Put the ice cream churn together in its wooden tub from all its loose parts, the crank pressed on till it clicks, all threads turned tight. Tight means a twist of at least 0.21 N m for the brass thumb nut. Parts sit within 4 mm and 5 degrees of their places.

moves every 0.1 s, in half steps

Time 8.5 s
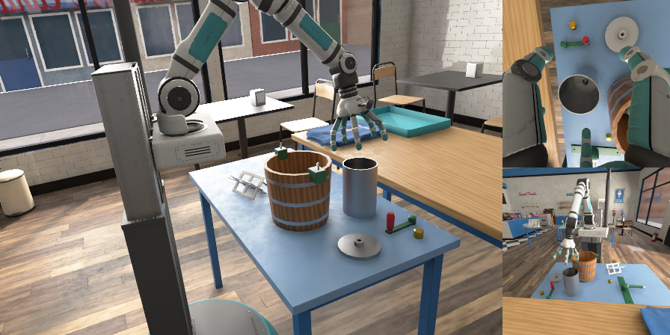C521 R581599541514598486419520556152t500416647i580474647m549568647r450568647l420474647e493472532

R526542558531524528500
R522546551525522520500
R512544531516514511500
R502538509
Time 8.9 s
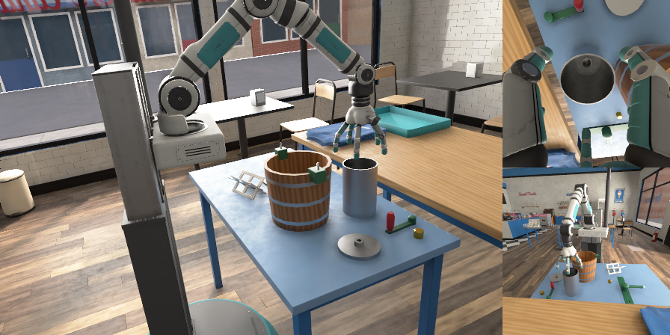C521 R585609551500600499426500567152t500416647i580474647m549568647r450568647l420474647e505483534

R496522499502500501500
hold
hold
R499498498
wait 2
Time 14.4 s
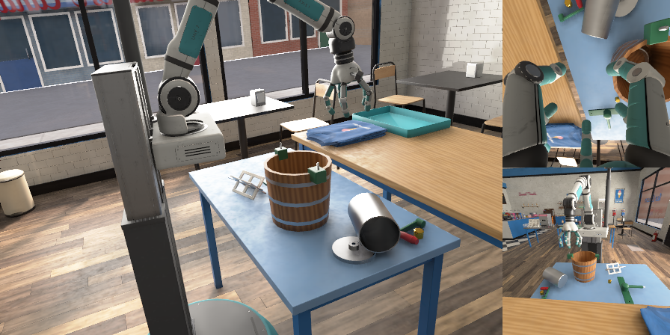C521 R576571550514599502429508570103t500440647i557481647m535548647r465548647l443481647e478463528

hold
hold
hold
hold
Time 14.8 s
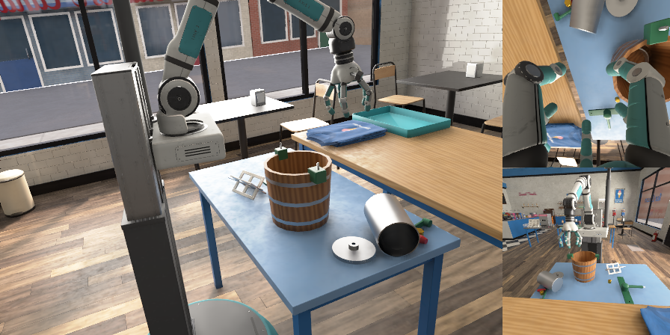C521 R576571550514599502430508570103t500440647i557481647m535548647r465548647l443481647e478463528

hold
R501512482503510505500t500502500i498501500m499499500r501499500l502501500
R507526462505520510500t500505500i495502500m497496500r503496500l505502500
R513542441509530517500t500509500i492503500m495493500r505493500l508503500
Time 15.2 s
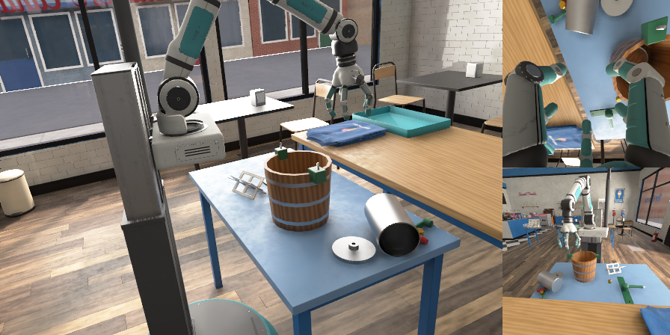C521 R576574546510599503435504576101t500442647i555482647m535547647r466548647l445482647e481464527

R515554427513538520500t500511500i490503500m493491500r506491500l510503500
R516564417514546523500t500504500i497501500m498497500r501497500l503501500
R517568409516550524500t500509499i486504498m492489498r508488498l514504498
R517570407518550524500t500501500i499500500m499499500r501499500l501500500
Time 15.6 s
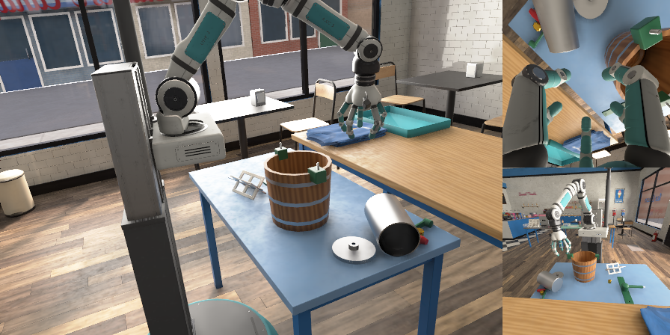C521 R580588529496599513464486592083t500451646i547485646m529540647r471540647l453485646e495473520

R517570407518548522500t500504500i497501500m498497500r503497500l503501500
R517570409519548520500t500507499i491503498m494492498r506492498l509503498
R517570409520548518500t500518495i475508492m485479492r515479492l525508492
R517572409522546517500t500501500i498501500m499498500r501498500l502501500
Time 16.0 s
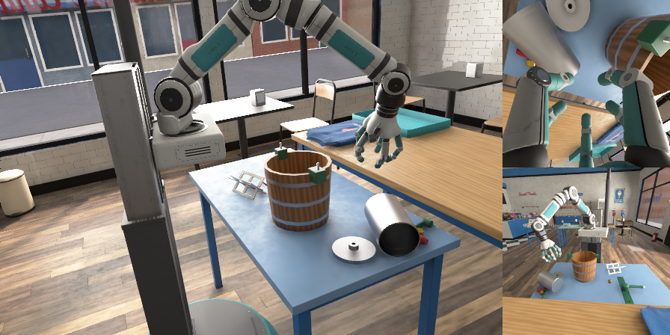C521 R584604510488594531503469595059t500461645i535488644m522530644r479530644l465488644e509487506

R517572409523546515500t500494501i508498502m505507502r495507502l493498502
R515572408521544513500t500490503r491512504
R515570408521544513500
R514570410522542509500i503499501l497499501
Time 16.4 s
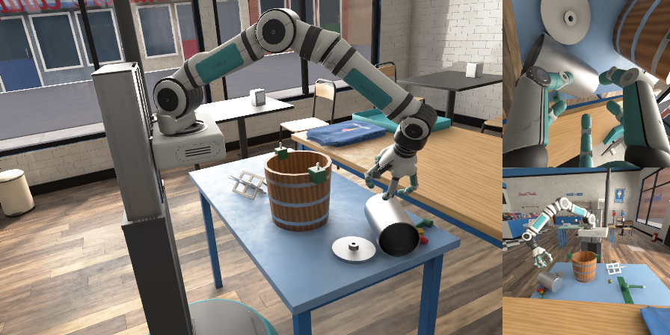C521 R588619490491586551538456581072t500455646i542487646m526536646r474535646l459487646e516507489

R515572415521540506500
R511570428520536504500
R508566446518528503500
R502554471514520502500
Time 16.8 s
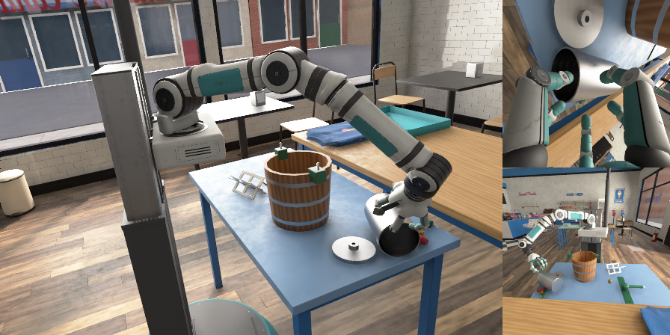C521 R591635474502576564559447561074t500455647i543486647m527536646r474536646l457486647e517529476

R500542492510512503500
R499522502506506502500
hold
hold
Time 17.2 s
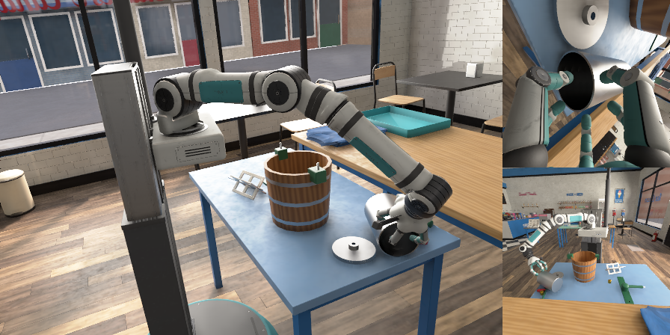C521 R592641473505573568563445554074t500455647i543486647m527536646r474536646l457486647e516537474

hold
hold
hold
R495496503
hold
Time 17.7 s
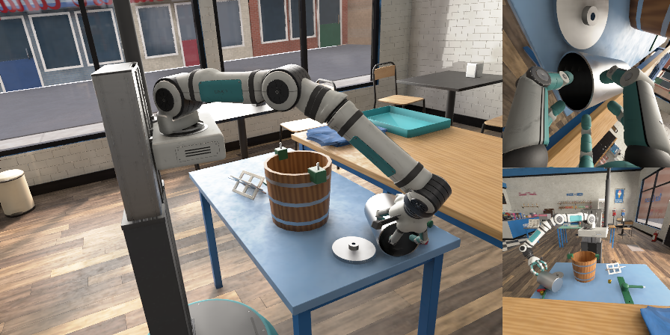C521 R591641473505573568563445554074t500455647i543486647m527536646r474536646l457486647e516537474

R497498503
hold
hold
R504500516
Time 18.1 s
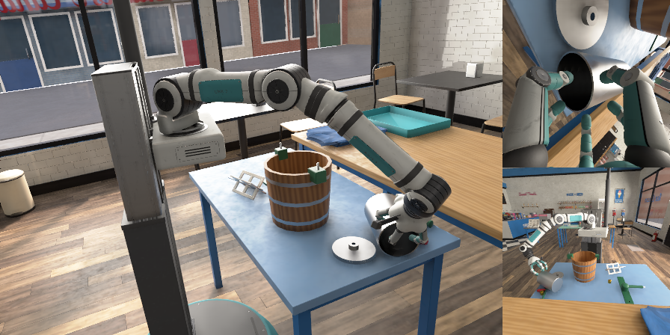C521 R591641474505573568563445554074t500455647i543486647m527536646r474536646l457486647e516536474

R507502531
R505502539
R504500537
R500498534
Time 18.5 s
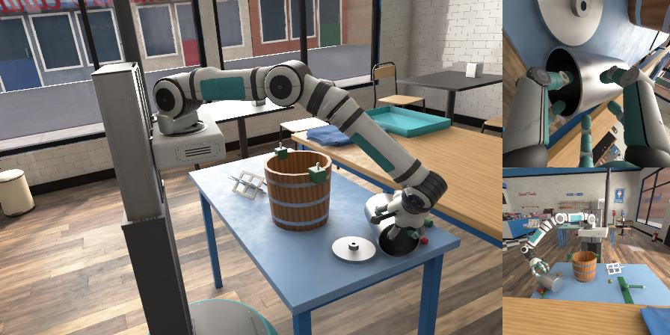C521 R593642482505573568563445554074t500455647i543486647m527536646r474536646l457486647e518535477

R499496531
R499496518
hold
R498498501
Rt500504500i496501500m498498500r502497500l504501500
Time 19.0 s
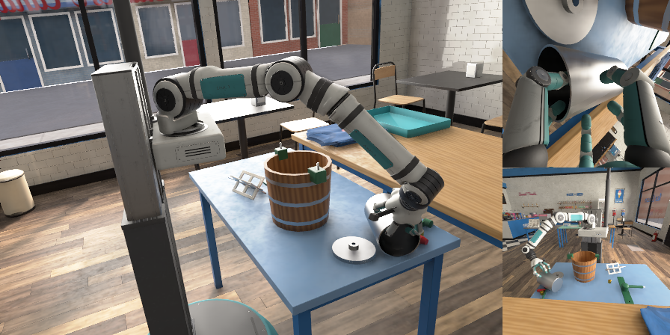C521 R593642485505573568563445554074t500455647i543486647m527536646r474536646l457486647e519532479

Rt500505500i495501500m497497500r503496500l505502500
Rt500505500i495501500m497497500l505502500
Rt500505500i495502500m498496500r503496500l505502500
Rt500505500i495502500m498496500r503496500l505502500
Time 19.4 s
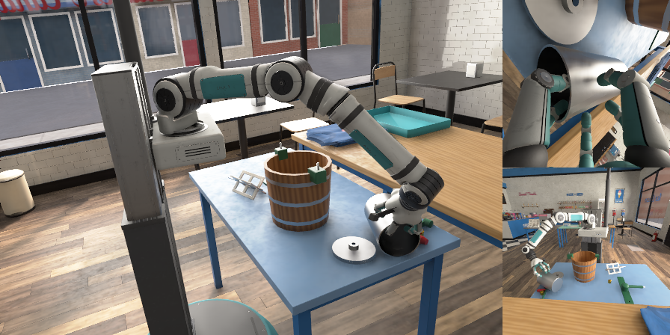C521 R593642485505573568563445554062t500462647i537488647m524533646r477532646l463488647e519532479

Rt500505500i495502500m498496500l505501500
Rt500505500i495502500m497497500r503496500l505501500
Rt500505500i495502500m497497500r503496500l505501500
Rt500505500i499500500m497497500l505502500
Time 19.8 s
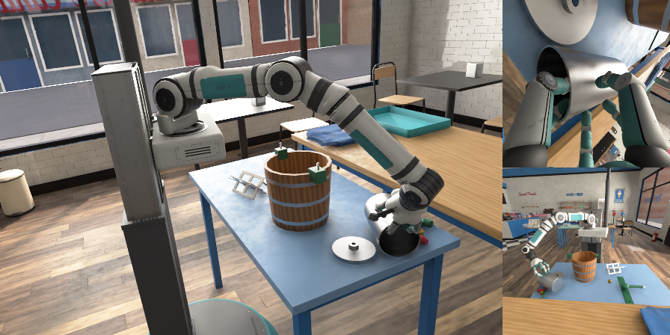C521 R593642485505573568563445554053t500467647i534490647m521529646r480528647l469490647e519532479

Rt500505500m498497500r500501500l505502500
Rt500505500i500499499m498497500l505502500
Rt500505500m498497501r499501500l505502500
Rt500506500m498497501l505502500
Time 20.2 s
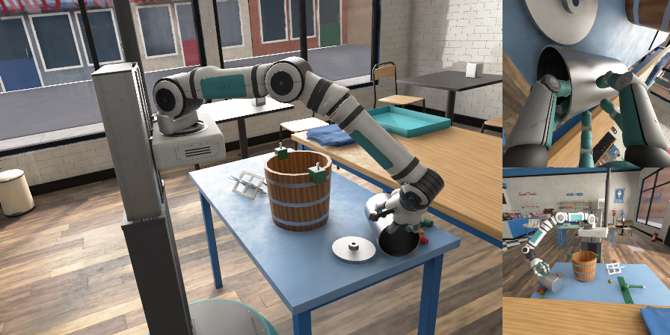C521 R593642485505573568563445554047t500472647i535490647m518526647r479529647l474492647e519533479

Rt500506500m498496500l505502500
Rt500506500m497495500l506502500
Rt500507499m497495499l506502499
Rt500507499i499499500m497496500l506502499
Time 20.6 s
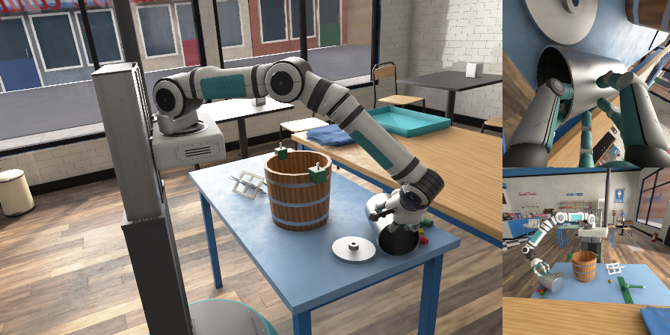C521 R593642485505573568563445554040t500478647i535490647m516522647r479529647l479493647e519533479

Rt500507499m498498500r500499500l506503499
Rt500506500i499499500m499499500l505503500
Rt500506499l505503500
Rt500507499l506503500
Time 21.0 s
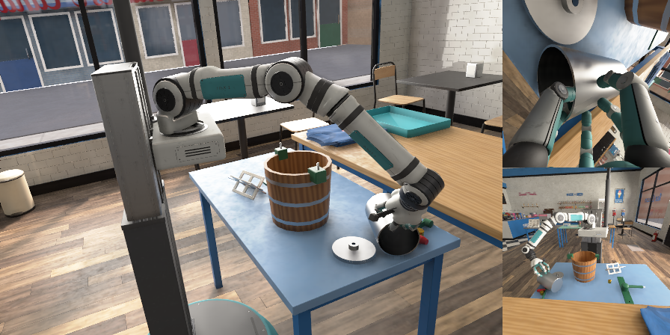C521 R593642485505573569563445554038t500483648i536490647m516523648r479530647l484494648e519533479

Rt500503499l507503499
Rl507503499
Rl507503499
Rt500509495i489501496m493489494r506490496l510505493
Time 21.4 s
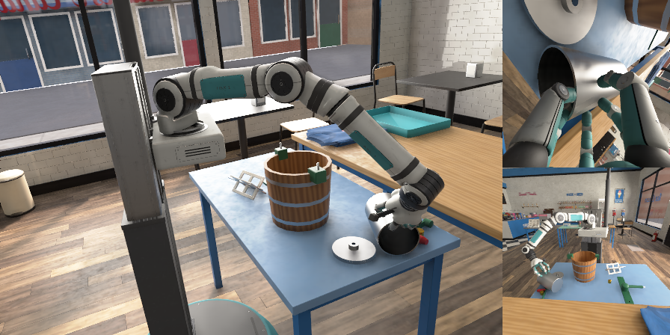C521 R593642485505573569563444554038t500485647i537490647m517523648r479530647l488494649e519533479

Rt500510495i488502496m492488494r507489496l511506492
Rt500510495i487503495m491487493r507488495l511506491
Rt500509496i486503496m491487493r508487495l511505493
Rt500509496i485502495m490486493r508486494l511504493
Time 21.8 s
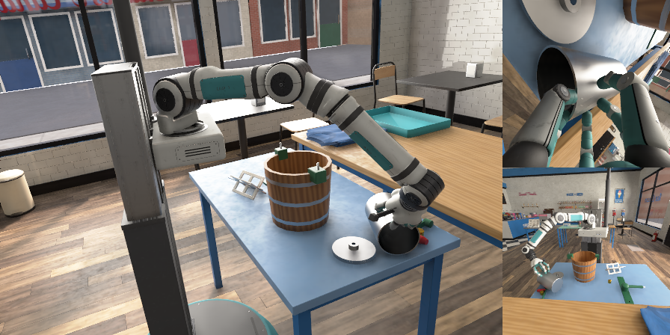C521 R593641485505571570563444553033t500489646i535491646m515522647r480530647l491497645e519533479

R498500499494498500500t500509495i484502495m490486492r509485494l512504493
Rt500510495i483503494m490485492r510484493l513505492
Rt500510494i482503494m489484491l514505491
R498490508494500500500t500511494i481503493m489483491r511483492l515505490
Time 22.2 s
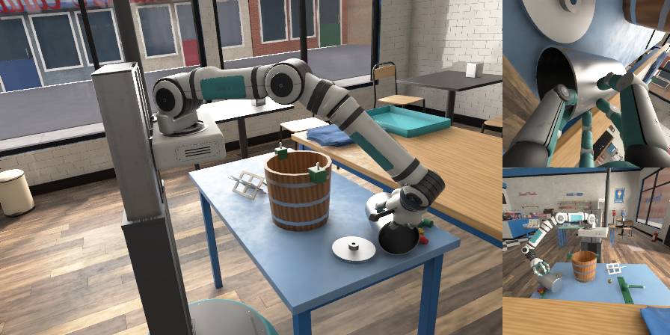C521 R593641485505571570563443553031t500489645i534492646m514521646r481529646l491497645e519534479

R499472523t500512493i480503492m489483490r511482491l516505489
R500458535t500512493i480503492m489483490r511481491l517505489
R501454540i482502492m490485490r511482491l518505488
R502456542t500511493i484502493r510483492l518504488
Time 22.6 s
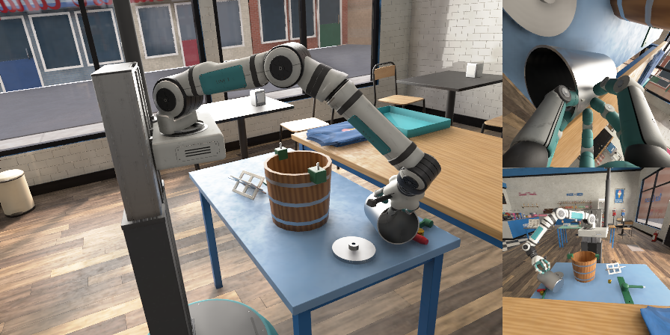C521 R594633492506572569563444553014t500492644i525496642m507511641r488522643l492500644e519524482

R502460542t500512492i485501493m492489492r509484491l519503487
R502464542l520503486
R500466542t500513491i490499496r501492496l522504484
R500470542t500514490i495498499m494492494r500493498
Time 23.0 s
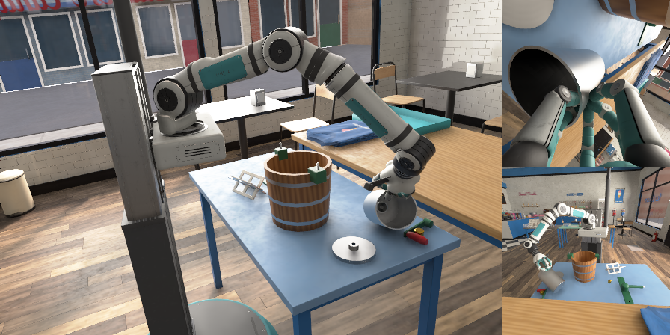C521 R594626502505573568563445555005t500493644i516498639m505507639r494515639l492500644e519515488

R502472542i495498498m493491492r501492497l523505482
R501476544t500514490i494499498m492490492r502491496l524505482
R501480544t500515490i493500497m492490491r503490495l525505481
R501484544494500500500t500516489m491489490r503490494l525505480
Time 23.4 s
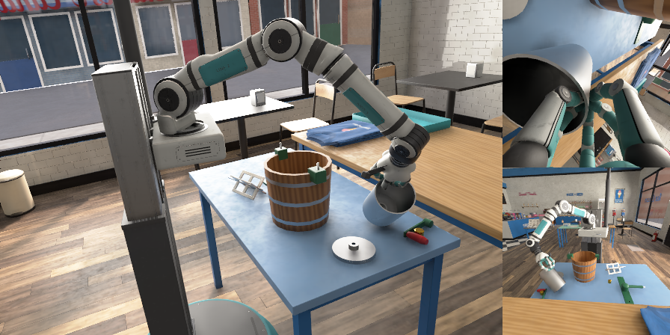C521 R595622511505574567563445555004t500493643i515497639m505506639r494514639l493500644e518510493

R501486544485500502500t500516488i493501496m490489489r503489494l526505479
R501488544477500501500t500517487i492502495m489488487r504489493l527505477
R501492544470500502500m489487486r504488492l528506476
R500496542466500502500t500518486i491502494m488486485l529506475
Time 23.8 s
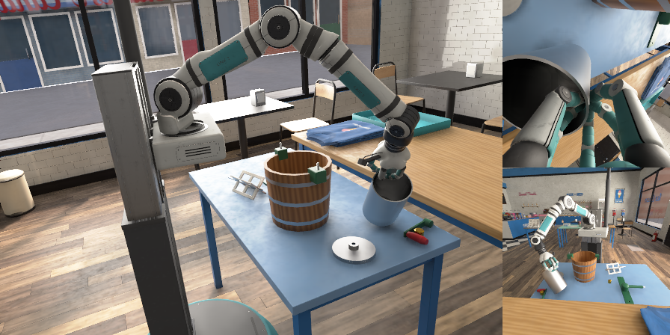C521 R596621521504585552564458565004t500494643i514498638m505506639r495514639l493501644e518502502

R500502542466500502500t500519486i487502492r505487492
R501508540466500502500t500519485i486502491m487486485r505486491l530506473
R499514537466500502500m487485484l531506472
R500522535465500504500t500520484i485501490m487484483r505485490l532506471
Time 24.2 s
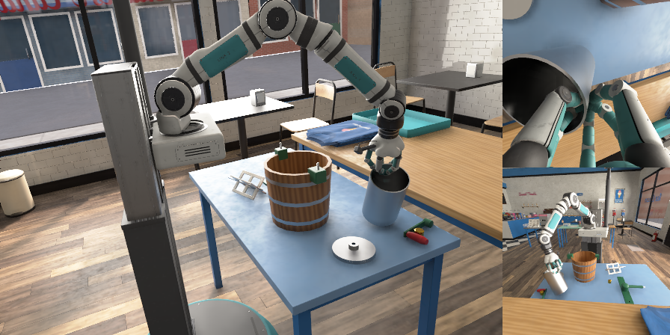C521 R597622529503596528564477573003t500494643i514499638m505507638r496514638l493501643e517497514

R498530533465500504500t500521483i485501489m486483482r507483487l532506470
R496538528465500504500i484501489m486483483r507482487l533506469
R494546521465500504500t500521482i483501488m487481482r507482486l533506468
R496540513472500504500t500522482m486481482r507481486l534506468
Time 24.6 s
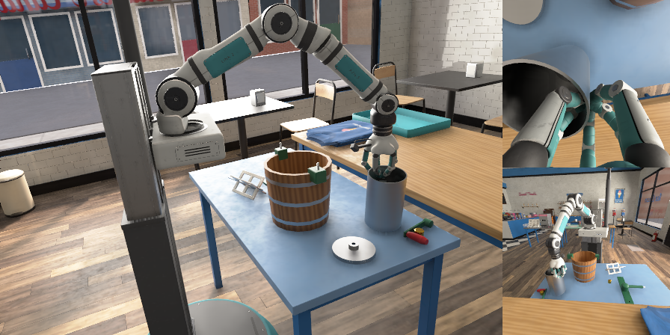C521 R597629535500600503565497576003t500495642i513499637m506507638r497514638l493501643e518500525

Rt500522481i482502487m485480480r507480485l534506466
hold
R495498494500500500500
Rr507481485
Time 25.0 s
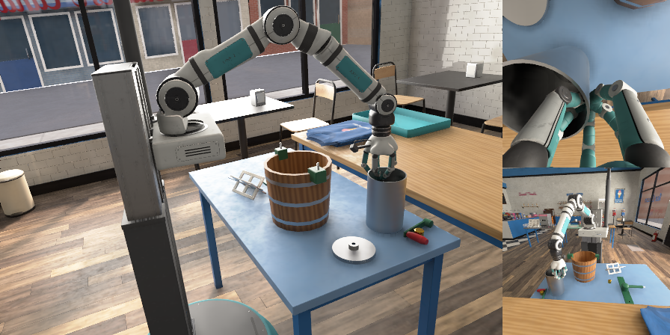C521 R597630535500600499565500576003t500495642i513499637m506507638r497514638l493501643e519502527

hold
R498500499
R498502501498500499500
R497504503
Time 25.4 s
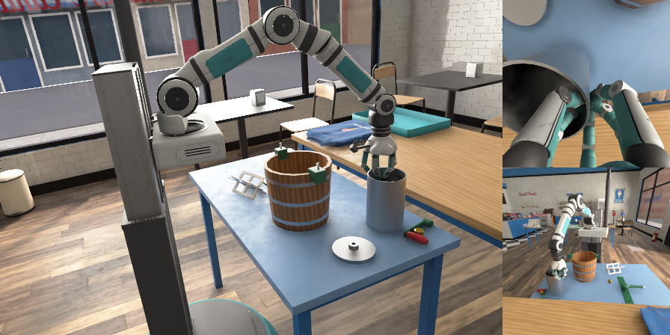C521 R597631536500600498565501576003t500495642i513499637m506507638r497514638l493501643e519502528

R497504503498500499500
R498506499498500499500t500512491i490501494m492489491r504490493l520504485
Rt500501500i499500500m500499500r501500500l501500500
Rt500499500i501500500m500501500r500501500l499500500
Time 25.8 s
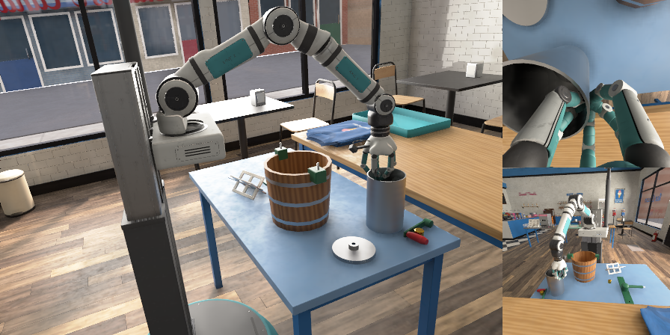C521 R597631536501600497565502576005t500493643i514498638m506507639r497515638l492501644e519502529

Rm500501500r500501500
Rt500499499i501500500m501502500r499501500l499499499
Rt500499499i501500500r499501500
Rt500494500i505498502m504505502r496504502l495497500
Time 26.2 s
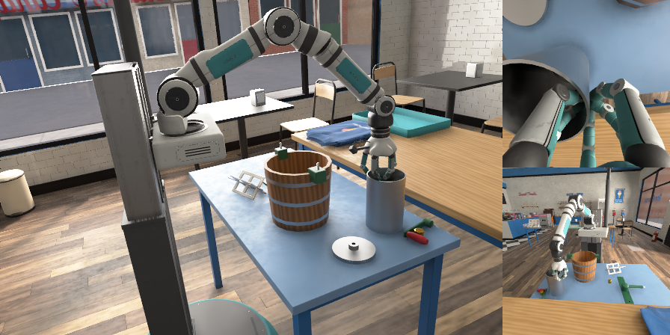C521 R597632536500600497565502576010t500490643i517498639m507509639r495517639l490500644e519503529

Rt500486502i511495505m507510505r491508505l488494502
Rt500486503i512494506m507511506r489508506l487493503
Ri510494505m506509505r490506505
Rt500495501i506496503m503505503r494503503l494497501
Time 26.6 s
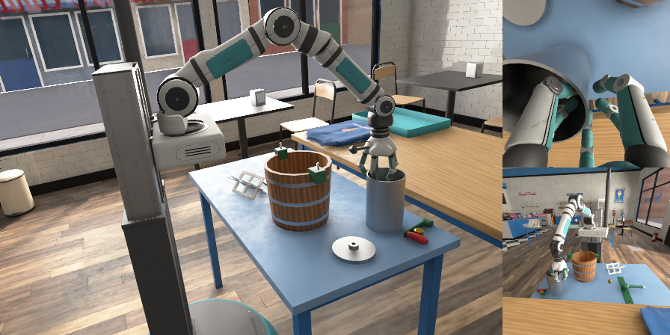C521 R597632536500600497565502576036t500476646i528492645m514520645r484525645l477493646e519503529

Ri503498503
Ri501499501r499500501
Ri499500501m500500501r500499501
Ri498500500r501498501l500499501
Ri497501500
Ri497501500r502497500l500499500
Rt500499501i497501500
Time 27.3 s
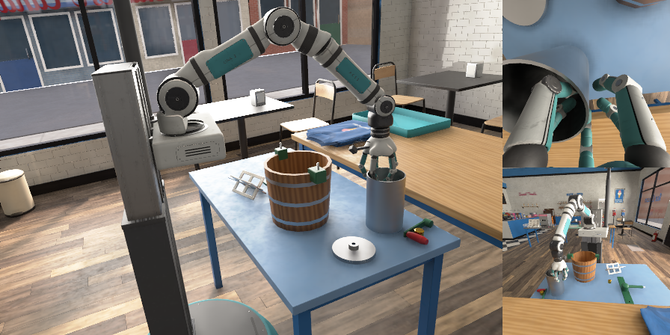C521 R597632536500600497565502576037t500475646i528491646m515521647r483523647l476492647e519503529

Ri497501500r501498500
R499498498
hold
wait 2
R499494498
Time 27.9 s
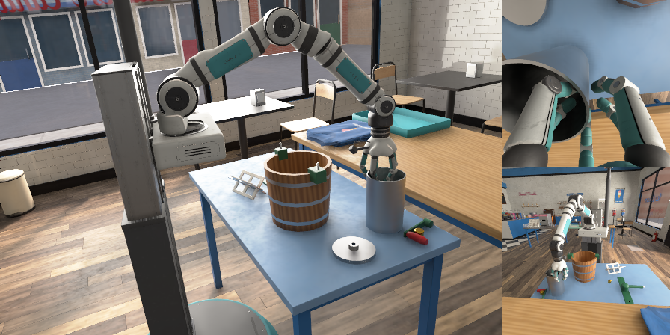C521 R597632536500600497565502576037t500474647i525492646m515521647r484522647l476492646e519503529

R499488498
R499486498
R498486499
R498486499r501499499
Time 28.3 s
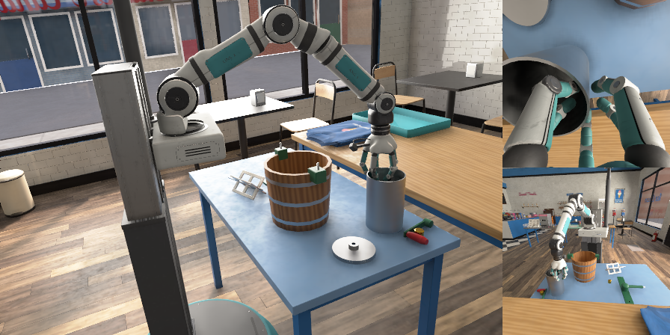C521 R597629536500600497565502576037t500474647i525492646m515521647r484522647l476492646e519501528

R498486499t500499500i501500500m501501500r500500499l498500500
R497486497t500495500i505498500m503504500r497503500l495499500
R497484497t500492500i508497500m505507500r495506500l492498500
R499480498t500490499i510497500m507509500r493509500l490497500
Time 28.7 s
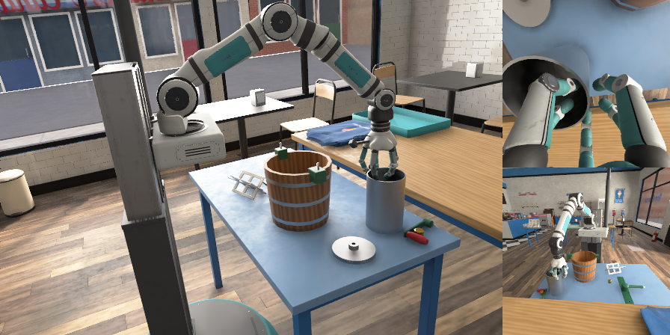C521 R597626536500600497565502576047t500468647i530490646m518525647r482525647l470491646e518499528

R499478498t500489499i511496500m507510500r493510500l489496500
R499476498t500489500i512496500m507510500r493510500l488496500
R499476496t500488500i512496500m507510500r493510500l488496500
R499478496t500488500i512496500m507510500r493510500l488496500
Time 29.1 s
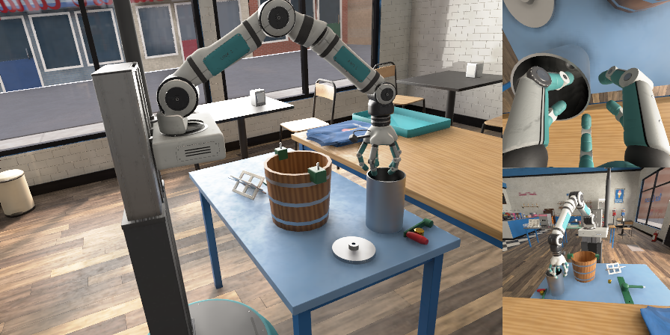C521 R597621535500600497565502576074t500454647i543486646m526536647r474537647l457486646e516497528

R499478496t500488500i511496500m507510500r493510500l488496500
R498478493t500489500i511496500m507510500r493510500l488496500
R500478487t500489500i512496500m507510500r493510500l488496500
R499478483t500489500i512497500m508510500r493510500l488496500
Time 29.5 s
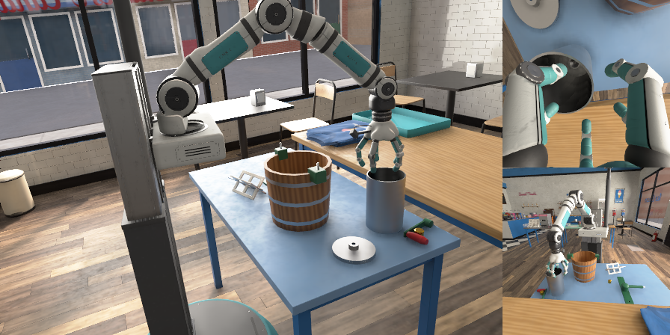C521 R597617533500600497565502576102t500440647i556481647m534548647r466548647l443482646e515494527

R499478483502500501500t500488500i512497500m507510500r493510500l489496500
R499478483t500488500i512497500m507510500r493510500l489496500
R499478481t500488500i511496500m507510500r493510500l489496500
R499480481t500489500i511496500m507510500r493510500l489496500
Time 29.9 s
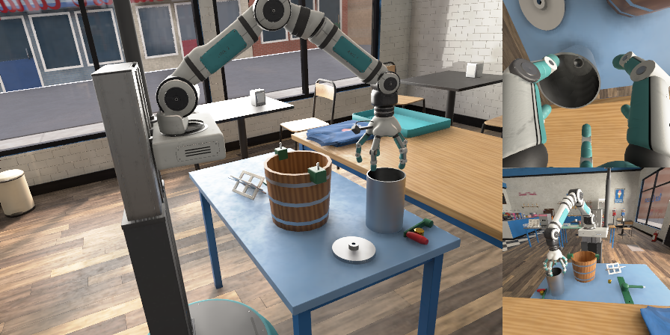C521 R597612530500600498565501576132t500426647i570477647m543560647r457560647l430477647e513492525

R499484481502500499500t500488500i511496500m507510500r493509500l489497500
R499490483t500491500r495507500l492498500
R499496483500502500500t500495500
R499498481t500499500
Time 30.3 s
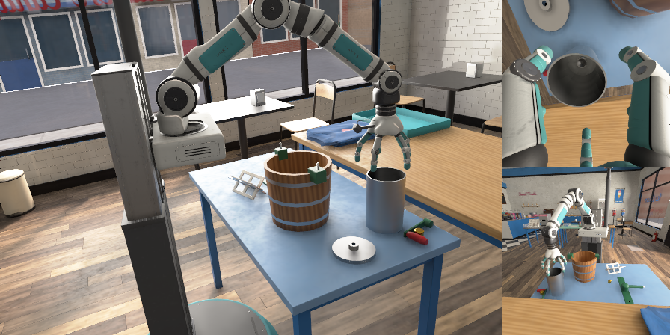C521 R597611526500600499565501576152t500415647i579474647m549568647r451568647l421474647e512491523

R499500481t500501500i501500500
R499500483502500501500
R499500483502502501500
R498500487
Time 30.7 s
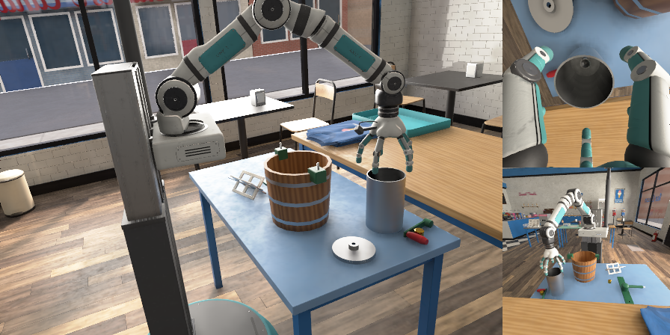C521 R597611522500600500566500575152t500416647i580474647m549568647r451568647l421474647e513491521

R498502491
R499506496
R499508498
R498508499
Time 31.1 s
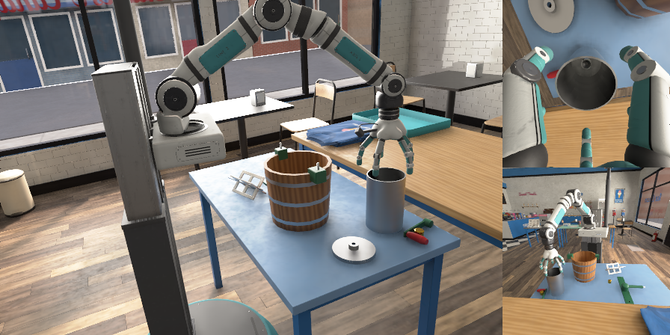C521 R598613522500600500566500575152t500416647i580474647m549568647r451568647l421474647e513492521

R498508499
R498508499
R498506499
R498504499
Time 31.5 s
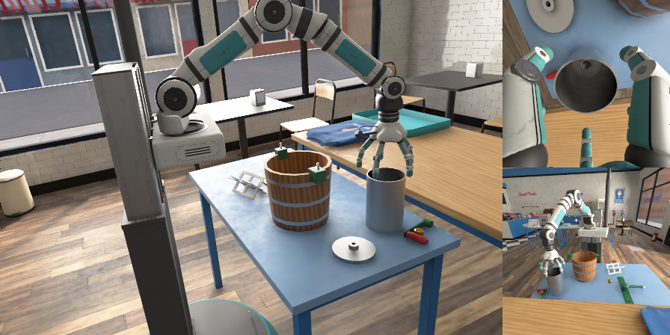C521 R598615522500600500566500575152t500416647i580474647m549568647r451568647l421474647e514493521

hold
hold
hold
R499514498
R498532499
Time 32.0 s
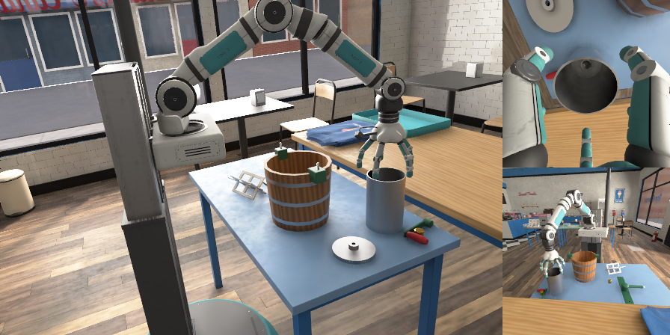C521 R598616522500600500566500575152t500416647i580474647m549568647r451568647l421474647e515494521

R498542499
R498542499t500502500i498500500m500499500r500499500l502500500
R498538499t500505500i495501500m498496500r502496500l505501500
R498530499t500509500i492502500m496494500r504494500l508502500
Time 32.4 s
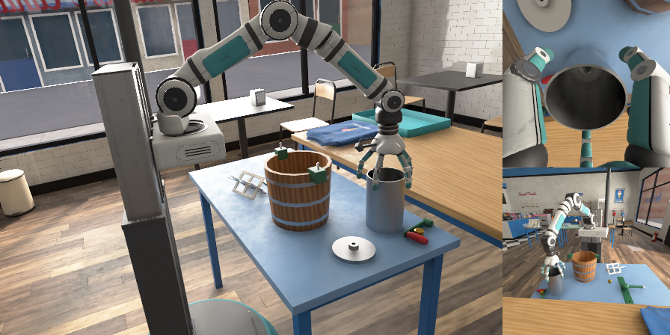C521 R597626522500600500566500575149t500418647i578474647m549567647r451567647l423475647e518499521

R498516499t500510500i491503500m494492500r506492500l509503500
Rt500509500i490504500m494492500r506492500l510504500
Rt500506500i489504500m494492500r506492500l511504500
Rt500505500i489504500m494492500r506491500l511504500
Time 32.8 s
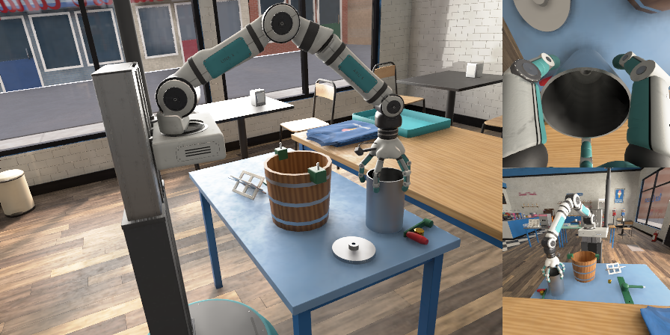C521 R597628522500600500566500575126t500429647i567478647m542557647r458558647l434479647e519500521

Rt500505500i490503500m494492500r506491500l504501500
Rt500506500i501500500m498497500r502497500l499500500
Rt500507500m501501500r499501500
Rt500502501i490503500m495493500r506493500l510503500
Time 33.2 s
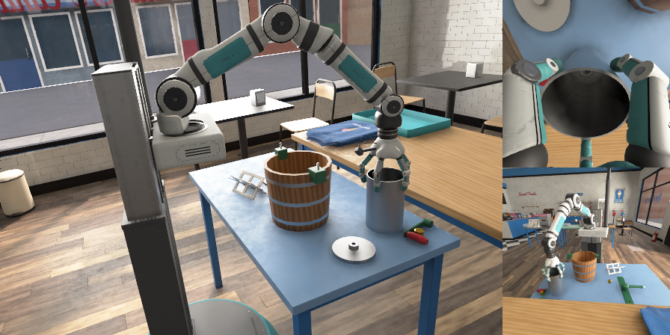C521 R597628522500600500566500575116t500434647i564479647m539553647r461553647l436480647e519500521

Rt500517499i469510496m482475495r519475495l531510496
Rt500531495i452515487m470459486r530459486l548515487
R499498498502500501500t500536493i448517484m468457483r532457483l551517484
hold
